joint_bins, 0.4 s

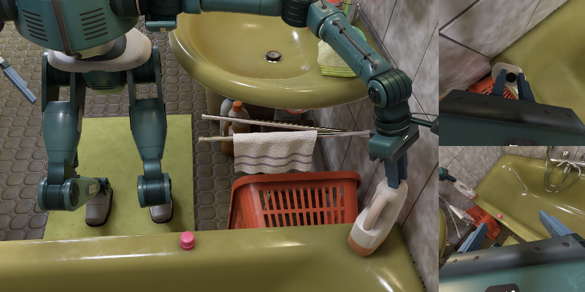R joints 60 35 -34 130 -110 88 32, 424 -59 938, 46 60 -65, 72 -68 -13, 110. L joints 94 80 -101 61 84 -63 -156, 460 701 760, 29 26 -92, 64 -76 -1, 24. Torso joints 206. Camera 1007 282 1444, -69 5 -72, 7 100 1

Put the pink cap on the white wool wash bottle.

128 128 128 128 128 128 128 255 130 129 129 132 125 125 131 70 128
